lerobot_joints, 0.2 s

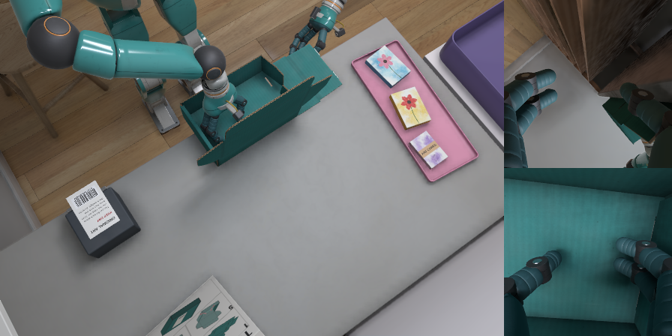R joints 100 34 -101 86 -99 59 -22, 531 -44 841, 25 0 -97, 16 -99 4, 55, tips 0 -36 145, 12 36 147, -12 35 146. L joints 17 55 -26 79 -48 52 -60, 435 268 753, 35 -84 -41, 71 -5 70, 66, tips 0 42 146, 12 -40 147, -12 -41 147. Torso joints 474. Base. Camera 933 -256 1948, -24 17 -96, 56 83 1
{"right_j1.pos": 99.9, "right_j2.pos": 34.2, "right_j3.pos": -100.8, "right_j4.pos": 86.2, "right_j5.pos": -99.2, "right_j6.pos": 59.3, "right_j7.pos": -21.8, "right_grip.pos": 43, "right_thumb_x.pos": 0.0, "right_thumb_y.pos": -36.4, "right_thumb_z.pos": 145.0, "right_index_x.pos": 11.5, "right_index_y.pos": 36.1, "right_index_z.pos": 146.5, "right_middle_x.pos": -11.5, "right_middle_y.pos": 34.7, "right_middle_z.pos": 146.3, "left_j1.pos": 16.6, "left_j2.pos": 54.5, "left_j3.pos": -25.9, "left_j4.pos": 79.0, "left_j5.pos": -48.4, "left_j6.pos": 52.0, "left_j7.pos": -59.5, "left_grip.pos": 52, "left_thumb_x.pos": 0.0, "left_thumb_y.pos": 42.5, "left_thumb_z.pos": 145.5, "left_index_x.pos": 11.5, "left_index_y.pos": -40.4, "left_index_z.pos": 146.6, "left_middle_x.pos": -11.5, "left_middle_y.pos": -40.5, "left_middle_z.pos": 146.8, "t1.pos": 474.4, "forward.pos": 0.0, "left.pos": 0.0, "turn_left.pos": 0.0}

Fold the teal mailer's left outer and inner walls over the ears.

{"right_j1.pos": 99.0, "right_j2.pos": 33.2, "right_j3.pos": -101.6, "right_j4.pos": 85.0, "right_j5.pos": -100.2, "right_j6.pos": 58.7, "right_j7.pos": -21.5, "right_grip.pos": 55, "right_thumb_x.pos": 0.0, "right_thumb_y.pos": -47.0, "right_thumb_z.pos": 146.3, "right_index_x.pos": 11.5, "right_index_y.pos": 36.2, "right_index_z.pos": 146.0, "right_middle_x.pos": -11.5, "right_middle_y.pos": 42.8, "right_middle_z.pos": 148.3, "left_j1.pos": 17.0, "left_j2.pos": 54.5, "left_j3.pos": -25.9, "left_j4.pos": 78.8, "left_j5.pos": -48.4, "left_j6.pos": 52.1, "left_j7.pos": -59.4, "left_grip.pos": 52, "left_thumb_x.pos": 0.0, "left_thumb_y.pos": 42.6, "left_thumb_z.pos": 145.5, "left_index_x.pos": 11.5, "left_index_y.pos": -40.5, "left_index_z.pos": 146.6, "left_middle_x.pos": -11.5, "left_middle_y.pos": -41.4, "left_middle_z.pos": 146.2, "t1.pos": 473.0, "forward.pos": 0.0, "left.pos": 0.0, "turn_left.pos": 0.0}
